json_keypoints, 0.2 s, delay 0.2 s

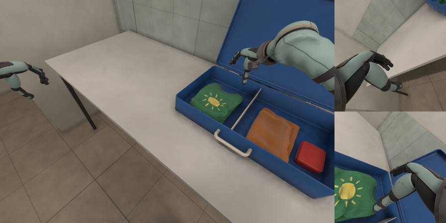R 641 -289 212, 20 0 -98, 97 14 20, 81, tips 13 -11 103, 18 89 104, 4 90 105. L 560 368 220, 17 -3 -98, -93 33 -17, 44, tips 12 -11 104, 18 -67 105, 3 -68 105. Base. Head -3 36. Camera 191 -5 509, 66 -4 -75, -5 -100 1
{"right": {"points": [616.7, -289.5, 329.1, 592.2, -296.7, 201.5, 689.7, -282.3, 221.6], "thumb": [12.7, -11.1, 103.1], "index": [17.7, 88.8, 104.3], "middle": [3.7, 90.1, 105.0]}, "left": {"points": [539.7, 371.4, 337.9, 530.6, 378.8, 214.2, 589.9, 357.3, 225.2], "thumb": [12.3, -10.8, 104.3], "index": [18.0, -67.3, 105.2], "middle": [3.1, -67.5, 105.2]}, "base": [0.0, 0.0, 0.000], "head": [-0.052, 0.627]}

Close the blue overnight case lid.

{"right": {"points": [616.3, -289.6, 329.3, 592.0, -296.8, 201.7, 689.5, -282.4, 221.9], "thumb": [12.5, -10.9, 103.2], "index": [17.8, 88.8, 104.5], "middle": [3.6, 90.0, 105.0]}, "left": {"points": [539.5, 371.4, 338.2, 530.2, 378.7, 214.5, 589.8, 357.3, 225.4], "thumb": [12.4, -10.6, 104.3], "index": [17.9, -67.5, 105.2], "middle": [3.1, -67.6, 105.2]}, "base": [-1.2, -27.6, 0.107]}
